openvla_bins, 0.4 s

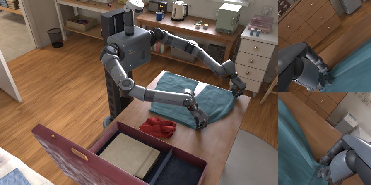R 370 198 1413, 1 78 62, 84 34 -43, 2, tips 16 33 124, 24 50 125, 6 54 127, -13 48 122. L 681 18 1631, 2 78 62, -83 -33 44, 0, tips 17 -34 124, 24 -51 125, 6 -51 126, -13 -48 121. Base. Camera 1054, -2 -79 -62

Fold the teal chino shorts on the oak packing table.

125 112 119 127 129 127 0 128 128 128 128 128 128 128 128 128 128 128 128 123 100 110 128 128 128 0 128 128 127 128 128 128 128 128 128 128 128 128 128 128 128
